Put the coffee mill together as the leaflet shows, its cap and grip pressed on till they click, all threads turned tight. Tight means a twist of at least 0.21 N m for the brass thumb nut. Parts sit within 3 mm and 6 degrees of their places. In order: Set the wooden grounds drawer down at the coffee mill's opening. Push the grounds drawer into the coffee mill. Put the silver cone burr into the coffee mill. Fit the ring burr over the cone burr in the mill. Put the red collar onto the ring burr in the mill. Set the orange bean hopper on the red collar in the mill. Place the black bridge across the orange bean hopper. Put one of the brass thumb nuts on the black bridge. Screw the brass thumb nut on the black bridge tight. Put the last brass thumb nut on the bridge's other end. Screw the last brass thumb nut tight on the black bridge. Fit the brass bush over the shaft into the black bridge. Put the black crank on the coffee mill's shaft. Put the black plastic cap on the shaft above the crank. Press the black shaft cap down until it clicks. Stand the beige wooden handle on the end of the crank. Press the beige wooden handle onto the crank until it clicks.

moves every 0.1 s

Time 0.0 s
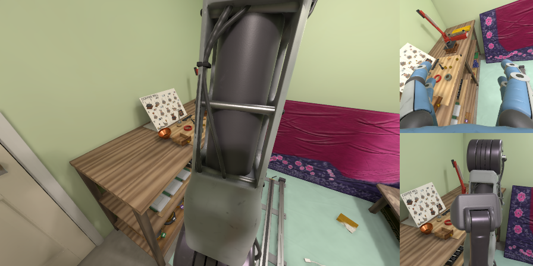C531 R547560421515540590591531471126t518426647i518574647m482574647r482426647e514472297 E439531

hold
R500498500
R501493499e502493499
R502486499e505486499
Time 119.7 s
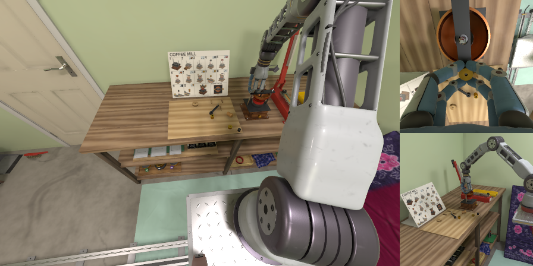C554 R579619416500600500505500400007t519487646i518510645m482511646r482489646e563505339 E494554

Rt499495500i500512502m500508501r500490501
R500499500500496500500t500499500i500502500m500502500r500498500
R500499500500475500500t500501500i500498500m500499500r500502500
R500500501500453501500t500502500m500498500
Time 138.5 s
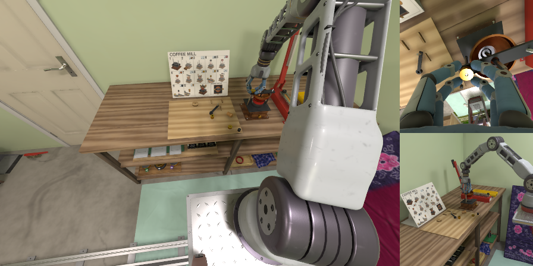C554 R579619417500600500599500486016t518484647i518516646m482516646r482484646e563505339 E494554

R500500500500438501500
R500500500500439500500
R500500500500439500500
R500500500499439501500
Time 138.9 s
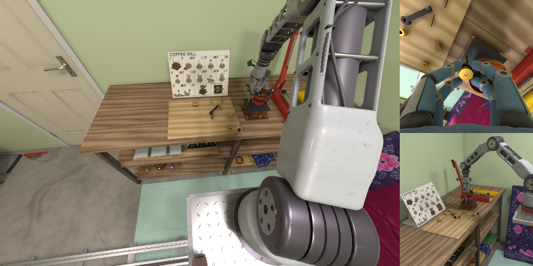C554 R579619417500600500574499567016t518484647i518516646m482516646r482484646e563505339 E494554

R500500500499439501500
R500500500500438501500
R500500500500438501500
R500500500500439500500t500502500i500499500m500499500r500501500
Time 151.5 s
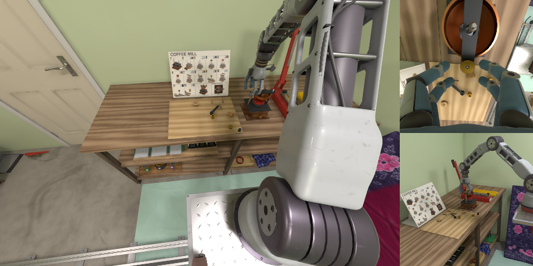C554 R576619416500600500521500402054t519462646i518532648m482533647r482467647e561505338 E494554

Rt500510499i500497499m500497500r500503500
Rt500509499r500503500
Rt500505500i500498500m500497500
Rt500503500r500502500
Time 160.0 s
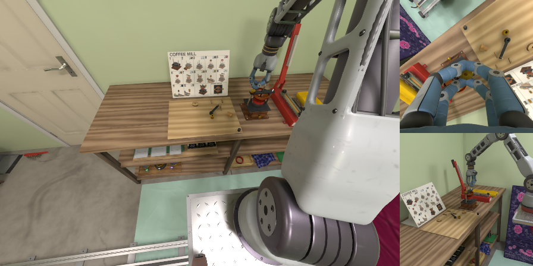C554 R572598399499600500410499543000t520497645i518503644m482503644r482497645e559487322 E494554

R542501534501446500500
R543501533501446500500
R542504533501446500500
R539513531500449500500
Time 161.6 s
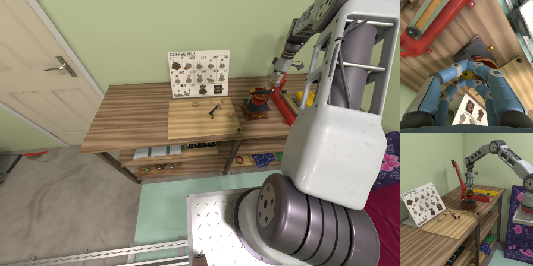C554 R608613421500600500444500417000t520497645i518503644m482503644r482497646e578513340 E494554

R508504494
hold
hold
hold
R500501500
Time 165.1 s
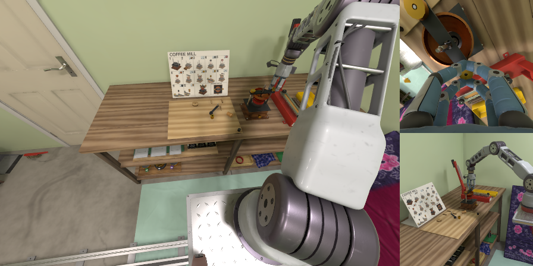C554 R610618420500600500554500584000t520497645i518503645m482503644r482497646e579515340 E494554

R498500500500562499500
R498500500500562499500m500480489
R498500500500563499500
R499500501500563499500
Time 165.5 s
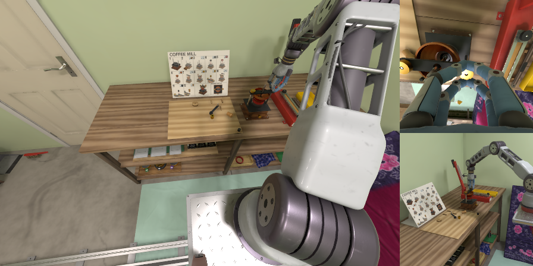C554 R610618420500600499599500511000t520497645i518503645m482504645r482498646e579515340 E494554

R499500501500563500500
R499500501500563499500i500479488
R499500501500563499500
R499500501500563499500
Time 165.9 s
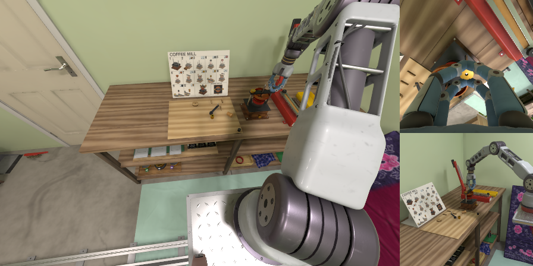C554 R610618420500600499571500429000t520498645i518503645m482504645r482498646e579515341 E494554

R499501501500563499500i500480488
R499501501500563499500t499507496i500487493m500487493r500513492
R499501501500558499500t499495500i500501499m500501499r500498498
R499501500500538499500t499487502i500511501m500511501r500487501
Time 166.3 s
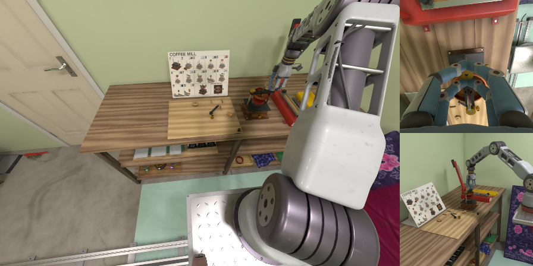C554 R610619420500600499495499400000t520496644i518504645m482505644r482497644e579515341 E494554

Rt499486503i500514502m500513502r500484502
R499500500500503500500t499488502i500514502m500514502r500484502
Rt499496501i500510502m500508502r500492502
Rt499500500i500503501m500501501r500499501
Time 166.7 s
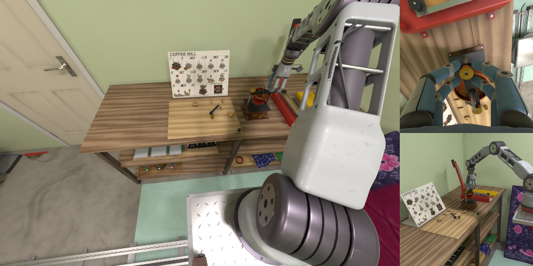C554 R609619420500600499489499401020t518482647i518519647m482518647r482482647e579515341 E494554

Rt500502500i500499500r500502500
Ri500497500
R501500500
hold
R501500500
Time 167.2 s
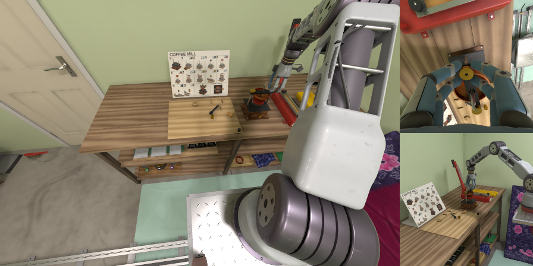C554 R610619420500600499489499401016t519484647i518516647m482516647r482484647e579515340 E494554

hold
hold
R500500500500475501500
R500500500500450501500
R500500500500438501500
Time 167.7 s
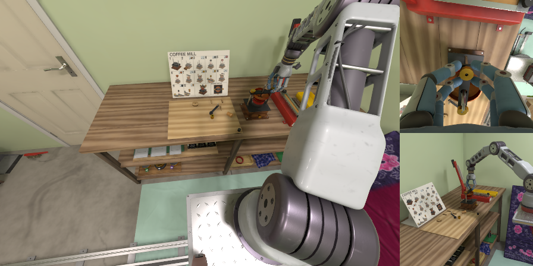C554 R610619420500600499533499406016t519484647i518516647m482516647r482484647e579515341 E494554

R499500500500438501500
R500500500500437501500
R500500500500437501500
R500500500501437501500
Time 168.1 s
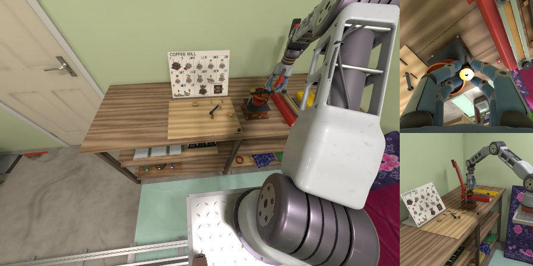C554 R610619420500600499590500456016t519484647i518516647m482516647r482484647e579515341 E494554

R500500500501438501500
R500500500500438501500
R500500501500437501500
R500500500500437501500
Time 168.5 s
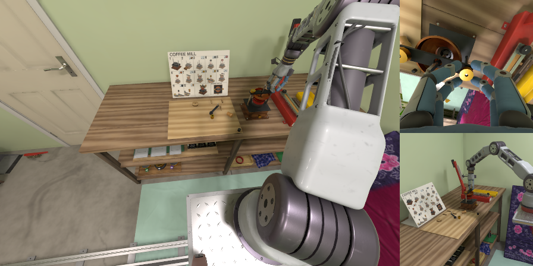C554 R610619420500600500591500542016t519484647i518516647m482516647r482484647e579515341 E494554

R501500500500437501500
R500500500500437501500
R500500500500437501500
R500500500500438501500
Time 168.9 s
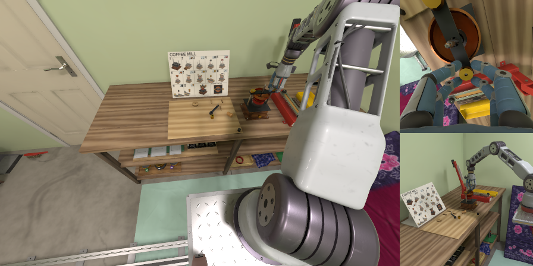C554 R610618420500600499513501599016t519484647i518516647m482516647r482484647e579515341 E494554

R500500500500438501500
R500500500500437501500
R500500500500437501500
R500500500500437501500
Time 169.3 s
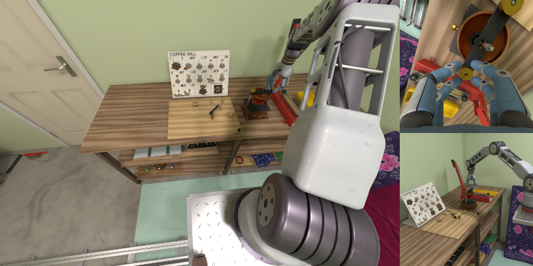C554 R610619420500600499431500572016t519484647i518516647m482516647r482484647e579515341 E494554

R500500500500437501500
R500500500501437501500
R500501500500438501500
R500500500500438501500
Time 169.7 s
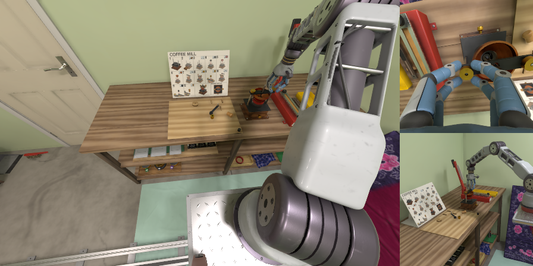C554 R610619420500600499400500492016t519484647i518516647m482516647r482484647e579515341 E494554

R500500500500437501500t500502500i500497500m500497500r500502500
R500500500501437501500t500506500i500494500m500494500r500505500
R500500500501441500500i500494500m500494500r500505500
R500500500500462500500t500506500i500494500m500494500r500505500
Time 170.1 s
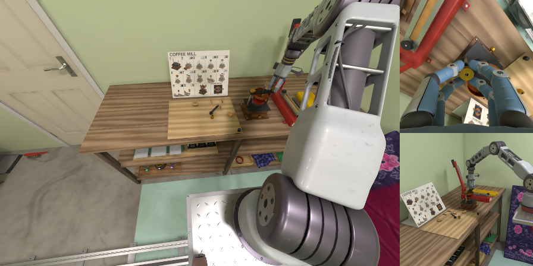C554 R610619420500600500434500425007t519489647i518512647m482512647r482487647e579515340 E494554

R500500500500489500500t500506500i500498500m500494500r500505500
R500500501500522500500t500501500i500500499m500493499r500505500
R500500500500548499500i500500499m500499499r500506500
R500500500500561499500t500506497i500492497m500492496r500505497
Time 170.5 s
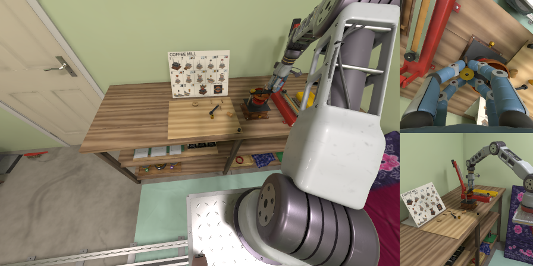C554 R610619420500600500414500449003t519491647i518510647m482509647r482493647e579515341 E494554

R500500500500563499500t500513494i500483493m500484492r500513493
R500500500500563499500t500518491i500476488m500475487r500521488
R500499501500563499500t499516491i500476487m500475486r500522487
R500499501500563499500m500477487r500521488
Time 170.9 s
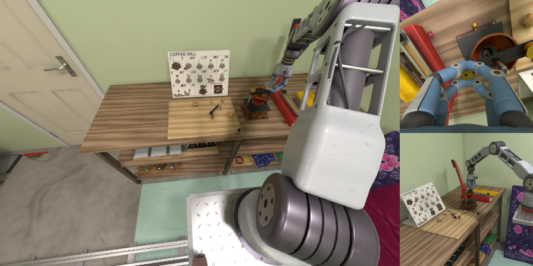C554 R610619420500600499406500535000t519497645i518504645m482503645r482497645e579515341 E494554

R500499501500563499500t499514493i500479488m500480488
R500499500500564499500
R500499500500564499500
R500499500500563499500m500480488
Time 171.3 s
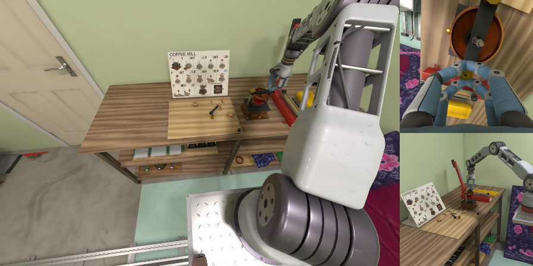C554 R610619420500600499470501595000t520497645i518504645m482502645r482497645e579516341 E494554

R500499500500563499500t499514492
R500499500501563499500
R500499500501563499500
R500499500500563499500
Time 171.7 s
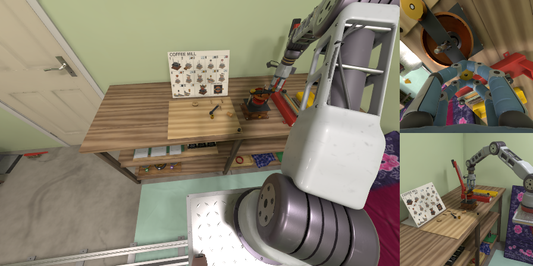C554 R610619420500600500546500589000t520497645i518504645m482502645r482497645e579515341 E494554

R500499501500564499500
R499499501500564499500
R499499501500563499500
R499499501500563499500
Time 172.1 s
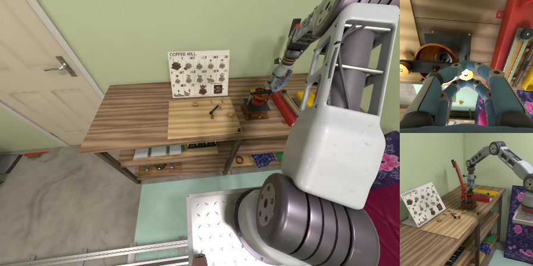C554 R610619420500600499598500519000t520497645i518504645m482502645r482497645e579516341 E494554

R500499501500563499500
R500499501500563499500
R500499501500563499500
R500499501500563499500
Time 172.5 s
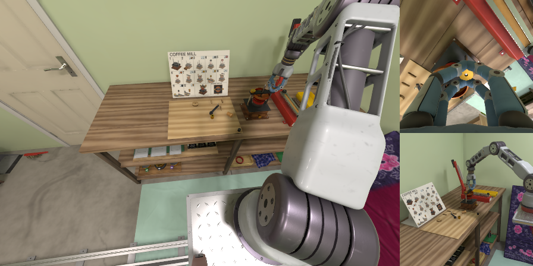C554 R610619419500600499569500427000t520498645i518504645m482503645r482497645e579515341 E494554

R500499502500563499500t499513493
R500499501500564499500t499507496i500487493m500487493r500512494
R500499501500560499500t499495500i500501499m500502499r500498499
R500499501500538499500t499487502i500511502m500512502r500488502
